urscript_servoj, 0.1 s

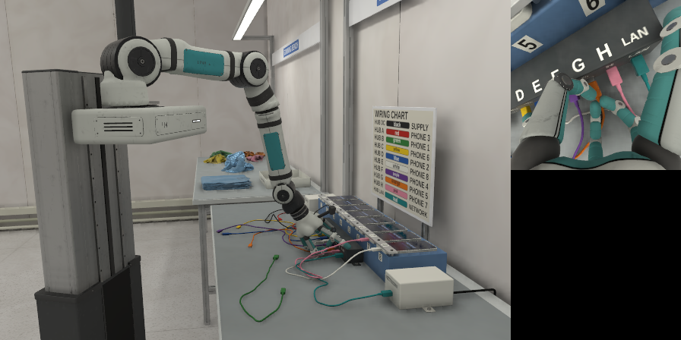R joints -55 85 81 -132 24 -28, 477 458 865, 53 22 -82, -68 -47 -56, 10, tips 0 -12 132, 112 -36 129, 8 11 133, -8 10 133, -112 -36 130. Torso joints 994. Base. Camera 636 -948 1366, -27 95 -16, 96 27 -3
servoj([-0.9538, 1.4772, 1.4174, -2.2974, 0.4159, -0.4909])
rq_move(238)
set_thumb([0.000, -0.012, 0.132])
set_index([0.112, -0.036, 0.129])
set_middle([0.008, 0.011, 0.133])
set_ring([-0.008, 0.010, 0.133])
set_little([-0.112, -0.036, 0.130])
set_torso([0.994])
set_base([0.000, 0.000, 0.0000])

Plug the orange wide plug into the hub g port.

servoj([-0.9555, 1.4810, 1.4195, -2.3320, 0.4462, -0.4432])
rq_move(255)
set_thumb([0.000, -0.012, 0.133])
set_middle([-0.001, 0.007, 0.127])
set_ring([-0.001, 0.009, 0.130])
set_little([-0.114, -0.037, 0.128])
set_base([0.000, 0.000, -0.0001])
